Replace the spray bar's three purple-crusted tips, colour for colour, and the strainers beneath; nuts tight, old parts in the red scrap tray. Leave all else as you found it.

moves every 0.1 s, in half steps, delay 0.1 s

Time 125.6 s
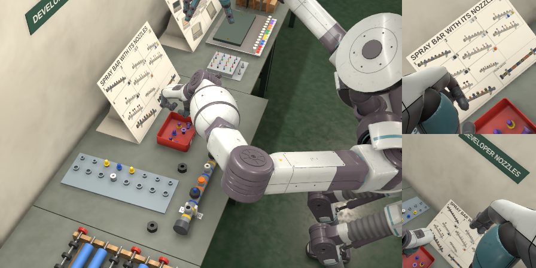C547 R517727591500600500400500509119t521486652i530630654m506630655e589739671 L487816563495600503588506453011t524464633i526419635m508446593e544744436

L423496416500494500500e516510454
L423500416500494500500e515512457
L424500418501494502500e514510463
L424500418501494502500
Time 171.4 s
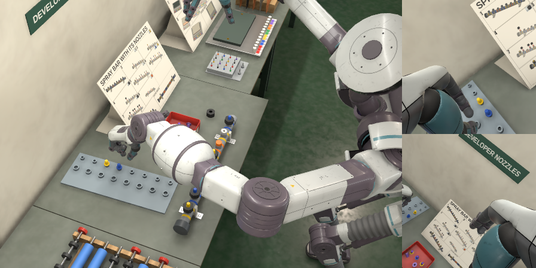C547 R517727592500600500400500509119t521486652i530630654m506630655e589738671 L448819518501600500591499458005t521460653i524423655m508445592e548749425

L471578521501486502500t500502500i500499500e475530539
L481568512501490502500e484528524
L490542506e493516511
L497522502499498503500
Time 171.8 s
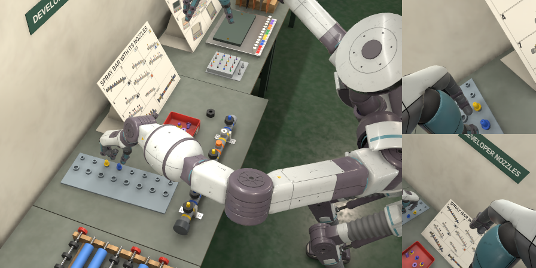C547 R517727591500600500400500509119t521486652i530630654m506630655e589738671 L442834523501600500594499466009t521463653i523421655m508445593e544755432

hold
hold
L500504500
L502522506
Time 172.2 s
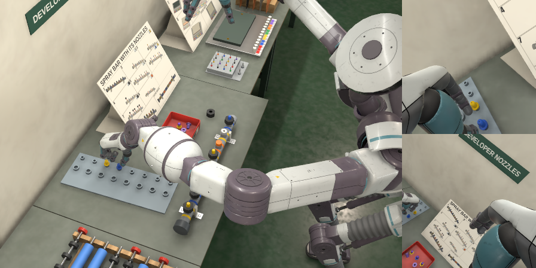C547 R517727592500600500400500509119t521486652i530630654m506630655e589738671 L442835523500600500594500466009t521463653i523421655m508445593e544755432

L504538514
L503540512
L502530506
hold
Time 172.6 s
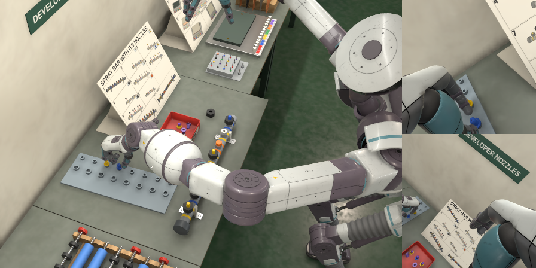C547 R517727592500600500400500509119t521486652i530630654m506630655e589738671 L442842525500600500594500466009t521463653i523421655m508445593e543758433

L500502500
hold
Lt500496500i500504500
Lt500495500i500505500
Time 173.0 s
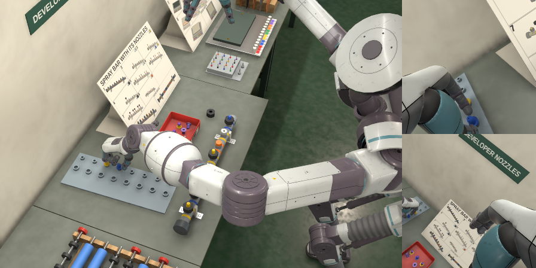C547 R517727592500600500400500509119t521486652i530630654m506630655e589738671 L442843525500600500594500466009t521463653i523421655m508445593e543759433

Lt500495500i500506500
Lt500496500i501506500
Lt500496500i501506500
Lt500499499i500502499
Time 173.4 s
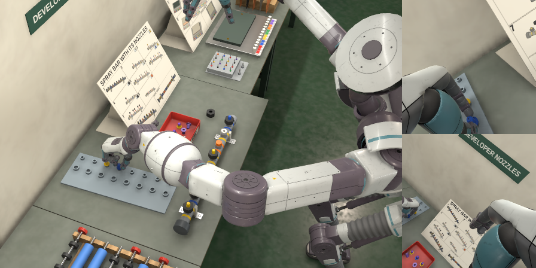C547 R517727592500600500400500509119t521486652i530630654m506630655e589738671 L442843525500600500594500466001t521458653i524427656m508445593e543759433

Lt501496499i501505498m500500498
Lt501495498i501506497m500501496
Lt501494498i501506498
Lm500500496
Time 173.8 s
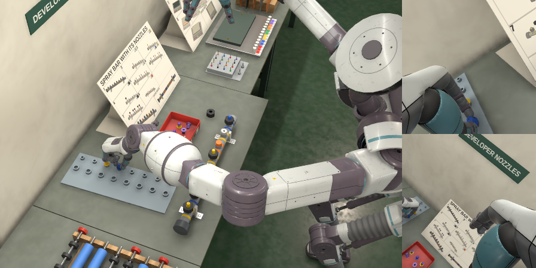C547 R517727592500600500400500509119t521486652i530630654m506630655e589738671 L442843525500600500594500466000t521458653i524429655m508446590e543759433

Lt501494499m500500496
Lm500500496
Lm500500496
L500496500
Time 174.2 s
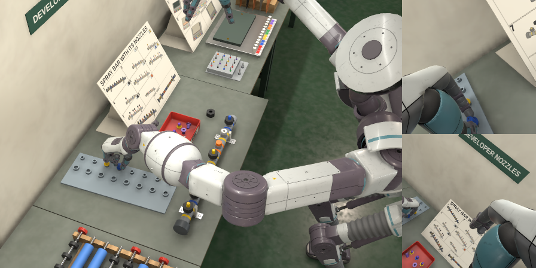C547 R517727592500600500400500509119t521486652i530630654m506630655e589738671 L442843525500600500594500466000t521457653i524429655m509446585e543759433

L500486500m500499497e501486502
L500476500
L500466500
L502454499
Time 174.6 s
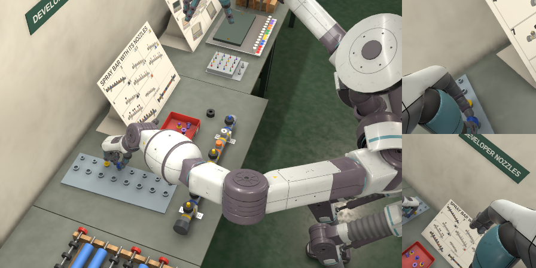C547 R517727592500600500400500509119t521486652i530630654m506630655e589738671 L442839525500600500594500466000t521457653i524429655m509445582e543756433

L500430500e508466495
L512414500e514456489
L531408497e519452478
L558426491e529454460
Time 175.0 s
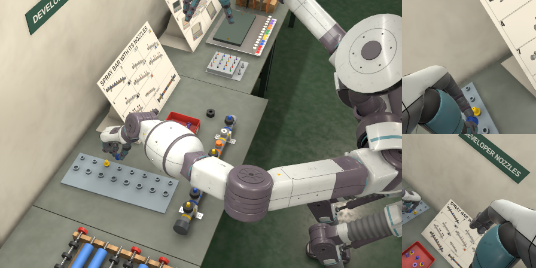C547 R517727592500600500400500509119t521486652i530630654m506630655e589738671 L444824525500600500594500466000t521457653i524428655m509445582e546748430

L584460487e537464443
L602488485e540476437
L607502487e538486440
L607504487e539488442
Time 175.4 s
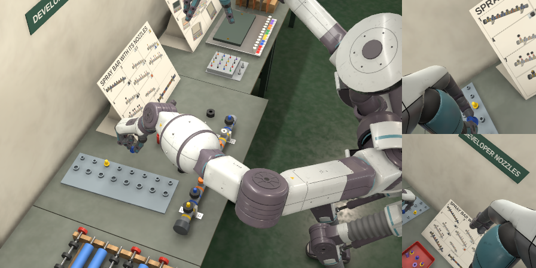C547 R517727591500600500400500509119t521486652i530630654m506630655e589738671 L462816522499600500594501466000t521457653i524428655m509445582e554742417

L607504487e538490448
L610504487e539490449
L610506487e537496453
L609504485e538498452
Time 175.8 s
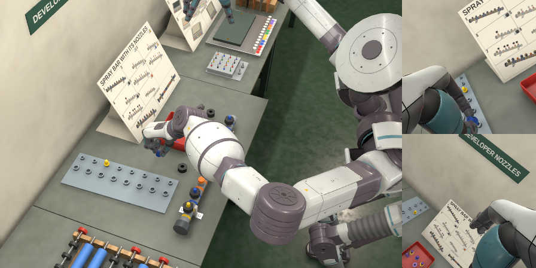C547 R517727592500600500400500509119t521486652i530630654m506630655e589738671 L485816519499600500594501466000t521457653i524429655m509445582e563740406

L609506485e538500455
L606506485e533518455
L603504487e529532456
L590504488e525522465
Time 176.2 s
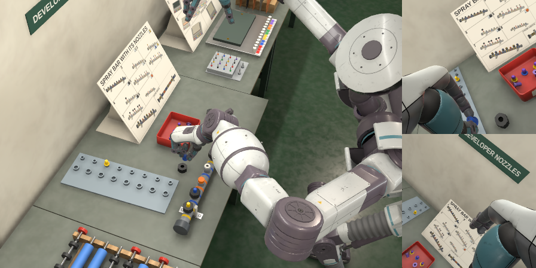C547 R517727592500600500400500509119t521486652i530630654m506630655e589738671 L508817516499600500594501466000t521457653i524429655m509445582e570743396

L570504491e519510478
L546504494e513502487
L521504499
hold
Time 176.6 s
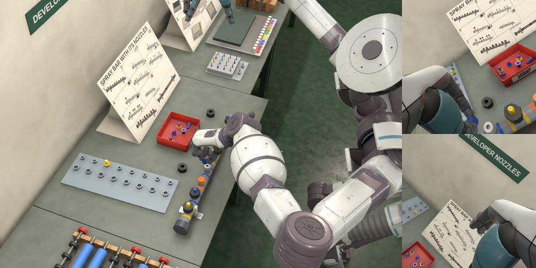C547 R517727592500600500400500509119t521486652i530630654m506630655e589738671 L521817514499600500594501466000t521457653i524429655m509445582e573745393

L500502500
hold
L502506503
L503518512
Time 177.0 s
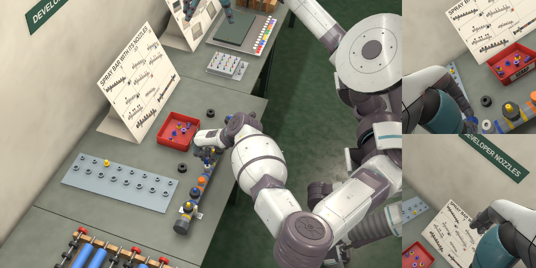C547 R517727592500600500400500509119t521486652i530630654m506630655e589738671 L521817514500600500594500466000t521457653i524428655m509445582e573745393

L503528517
L502532515
L503528508
L502520503
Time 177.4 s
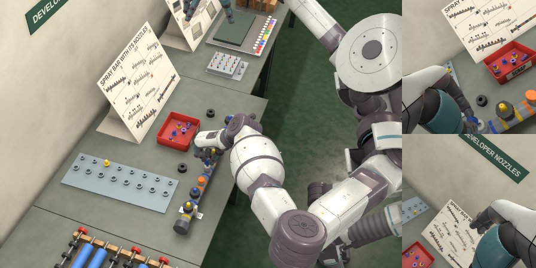C547 R517727592500600500400500509119t521486652i530630654m506630655e589738671 L522823517500600500594500466000t521457653i524428655m509445582e569747395

L500514500
L500512500e498502501
L500510500t501497499i500503499e500496500
Lt500501500i500501500e500498500
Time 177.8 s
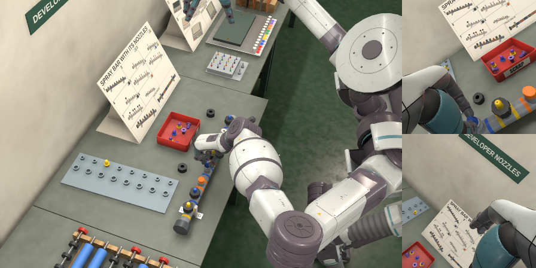C547 R517727591500600500400500509119t521486652i530630654m506630655e589738671 L522826517500600500594500466000t521457653i524428655m509445582e569748396

Li500499500
Li500499500
Lt500501500i500499500
Li500498500
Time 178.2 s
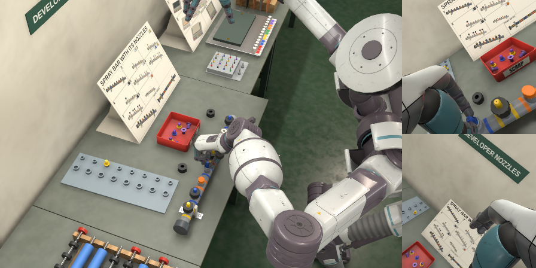C547 R517727592500600500400500509119t521486652i530630654m506630655e589738671 L522827517500600500594500466002t521459653i524427655m509445582e569748396

Lt500505500i499494500m500500501
Lm500500503
hold
Lm500502506
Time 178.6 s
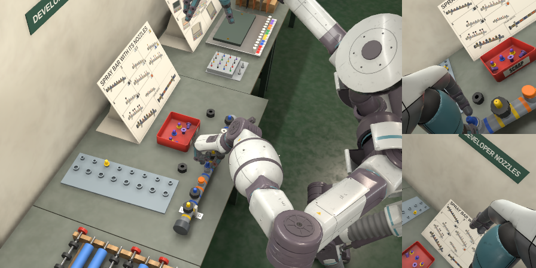C547 R517727592500600500400500509119t521486652i530630654m506630655e589738671 L522827517500600500594500466010t521463653i523421655m509445584e569748396

Lm500501505
Lm500500503
Lm500500503
Lm500500503
hold
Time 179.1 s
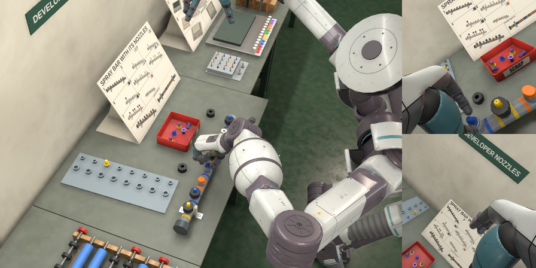C547 R517727592500600500400500509119t521486652i530630654m506630655e589738671 L522827517500600500594500466009t521464653i523421655m509446590e569748396

L500486500t501503500i500496500m500499503
L498458501t500506500i499493500
L479444508500496500500t501509500i499490500
L446452523500490500500t500510500i499490500e478468533
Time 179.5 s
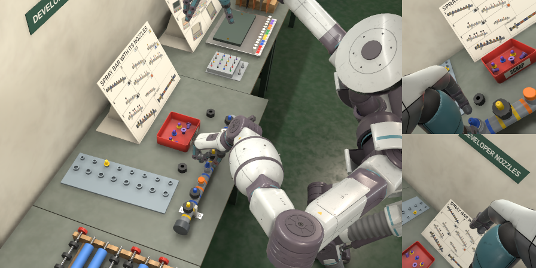C547 R517727591500600500400500509119t521486652i530630654m506630655e589738671 L522821517500600500594500467016t521468653i523416655m509445593e569745396

L420484531499488498500e459480552
L412522537499486498500e449498561
L426560528500486500500e450524553
L451582519501488502500e458536543
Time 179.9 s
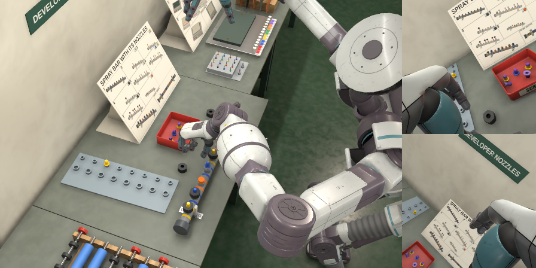C547 R517727592500600500400500509119t521486652i530630654m506630655e589738671 L506820524501600500597499476029t521476653i522408655m509445593e560744408

L473586510501490502500e469540529
Re500500500 L484574505499492503500e477538519
L492550503499494503500e485530510
L497524502501498502500e495514503
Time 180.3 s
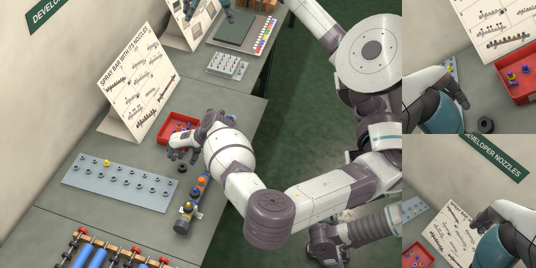C547 R517727591500600500400500509119t521486652i530630654m506630655e589738671 L500836526501600499598499482029t521476653i522408655m509445593e555752413

hold
hold
hold
L503516508
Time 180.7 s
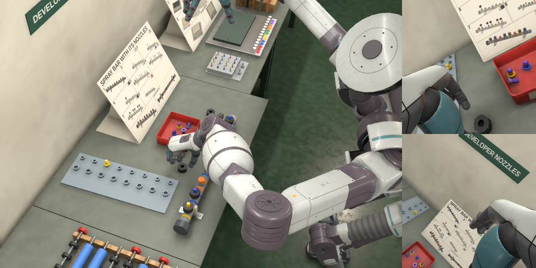C547 R517727592500600500400500509119t521486652i530630654m506630655e589738671 L500838526500600500598500483029t521476653i522408655m509445593e554752413

L504532514
L503540512
L500534504e492512510
L500526500
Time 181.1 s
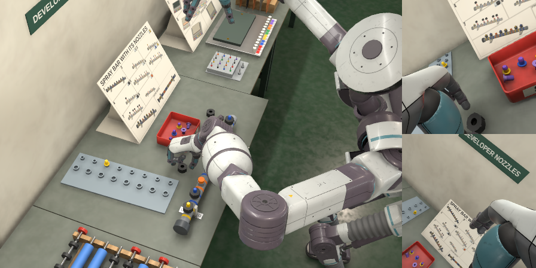C547 R517727592500600500400500509119t521486652i530630654m506630655e589738671 L500844528501600500598499483029t521476653i522408655m509445593e552756415

L500514500
L502508499
hold
hold
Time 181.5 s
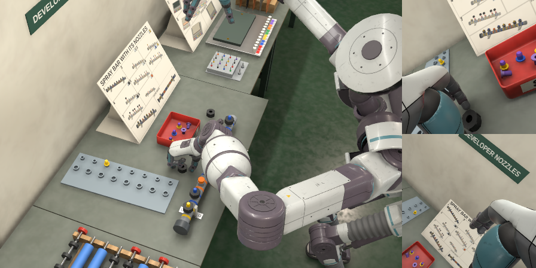C547 R517727592500600500400500509119t521486652i530630654m506630655e589738671 L500847528500600500598500483029t521476653i522408655m509445593e552757415

Lt500497500i500503500
Lt500494500i500506500
Li500506500
Lt500495500i500506500
Lt500496500i501506500
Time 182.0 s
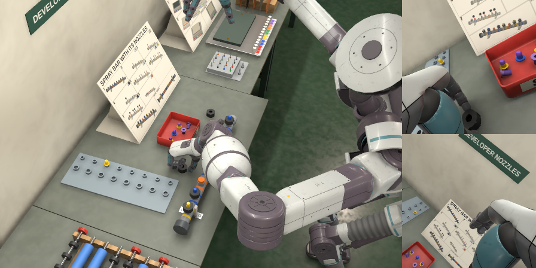C547 R517727592500600500400500509119t521486652i530630654m506630655e589738671 L500847528500600500598500483021t521471653i522413655m509445593e552757415

Lt500496500i501506500
Lt500496500i501506500
Lt500497499i500504499m500500499
Lt501492498i501509497m500500496
